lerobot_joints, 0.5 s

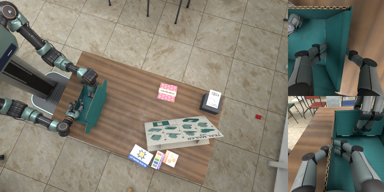R joints 24 -5 67 55 -99 -4, 499 3 39, -18 85 -50, 98 20 -1, 0, tips 0 -13 144, 12 0 144, -12 0 144. L joints 32 -12 74 1 -109 -75, 555 106 37, -6 -18 -98, -14 97 -17, 43, tips 0 31 145, 12 -29 146, -12 -30 146. Torso joints 710. Base. Camera 1028 -61 1327, -11 22 -97, 90 43 -1
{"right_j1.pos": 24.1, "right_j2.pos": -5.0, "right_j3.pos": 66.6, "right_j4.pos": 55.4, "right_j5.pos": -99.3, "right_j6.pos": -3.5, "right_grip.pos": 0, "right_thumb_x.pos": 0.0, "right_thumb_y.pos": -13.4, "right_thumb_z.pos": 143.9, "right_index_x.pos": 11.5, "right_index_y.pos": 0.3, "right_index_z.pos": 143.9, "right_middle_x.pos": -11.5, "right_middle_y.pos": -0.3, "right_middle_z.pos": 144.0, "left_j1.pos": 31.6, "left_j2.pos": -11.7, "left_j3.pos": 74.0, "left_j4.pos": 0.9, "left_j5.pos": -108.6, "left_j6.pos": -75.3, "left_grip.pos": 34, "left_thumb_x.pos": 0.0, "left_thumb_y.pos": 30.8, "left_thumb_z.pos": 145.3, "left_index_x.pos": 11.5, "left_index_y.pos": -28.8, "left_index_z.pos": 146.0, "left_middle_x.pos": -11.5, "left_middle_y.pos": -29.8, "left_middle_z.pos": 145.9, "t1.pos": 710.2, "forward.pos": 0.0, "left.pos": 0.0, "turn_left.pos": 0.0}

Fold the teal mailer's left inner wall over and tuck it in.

{"right_j1.pos": 24.2, "right_j2.pos": -5.0, "right_j3.pos": 64.6, "right_j4.pos": 54.5, "right_j5.pos": -98.3, "right_j6.pos": -4.6, "right_grip.pos": 0, "right_thumb_x.pos": 0.0, "right_thumb_y.pos": 14.1, "right_thumb_z.pos": 127.6, "right_index_x.pos": 11.5, "right_index_y.pos": -18.4, "right_index_z.pos": 133.1, "right_middle_x.pos": -11.5, "right_middle_y.pos": -20.9, "right_middle_z.pos": 131.4, "left_j1.pos": 31.3, "left_j2.pos": -12.2, "left_j3.pos": 71.8, "left_j4.pos": -2.8, "left_j5.pos": -106.2, "left_j6.pos": -76.5, "left_grip.pos": 22, "left_thumb_x.pos": 0.0, "left_thumb_y.pos": 22.2, "left_thumb_z.pos": 143.6, "left_index_x.pos": 11.5, "left_index_y.pos": -21.0, "left_index_z.pos": 145.1, "left_middle_x.pos": -11.5, "left_middle_y.pos": -21.6, "left_middle_z.pos": 145.0, "t1.pos": 709.1, "forward.pos": 0.0, "left.pos": 0.1, "turn_left.pos": 0.0}
